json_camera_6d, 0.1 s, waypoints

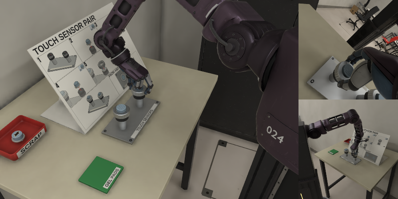R -35 -37 914, 0 77 63, 93 23 -28, 44, tips 12 11 105, 20 68 105, 5 68 105, -8 33 49, -18 33 44. Base. Camera 630, 0 -77 -63
{"arm": {"position": [-0.035, -0.037, 0.914], "rotation": [0.360, -0.592, 0.721, 0.933, 0.229, -0.278], "gripper": 0.044, "thumb": [0.012, 0.011, 0.105], "index": [0.020, 0.068, 0.105], "middle": [0.005, 0.068, 0.105], "ring": [-0.008, 0.033, 0.049], "little": [-0.018, 0.033, 0.044]}, "base": [0.000, 0.000, 0.000]}

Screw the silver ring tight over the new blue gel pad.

{"arm": {"position": [-0.035, -0.037, 0.914], "rotation": [0.864, -0.319, 0.390, 0.504, 0.546, -0.669], "gripper": 0.030, "thumb": [0.016, 0.047, 0.093], "index": [0.018, 0.049, 0.102], "middle": [0.005, 0.049, 0.100], "ring": [-0.008, 0.034, 0.048], "little": [-0.018, 0.034, 0.044]}, "base": [0.000, 0.000, 0.001]}
